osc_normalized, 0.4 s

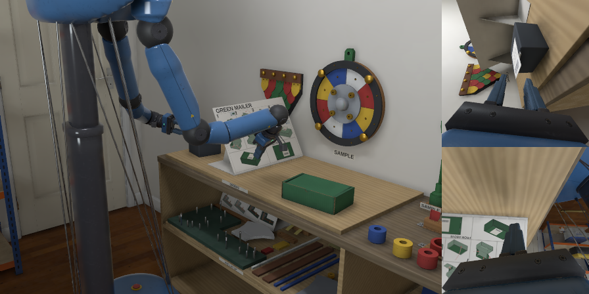R 521 -157 127, -2 55 -84, -94 -29 -17, 0. L 476 419 113, 59 -78 -20, 0 25 -97, 38. Base. Camera -486 -1609 685, 48 83 -29, 87 -50 0

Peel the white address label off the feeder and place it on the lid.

[0.000, 0.000, 0.000, 0.000, 0.000, 0.000, 1.00, 0.136, -0.240, -0.084, -0.013, -0.002, -0.014, 0.19, 0.000, 0.000, 0.000]
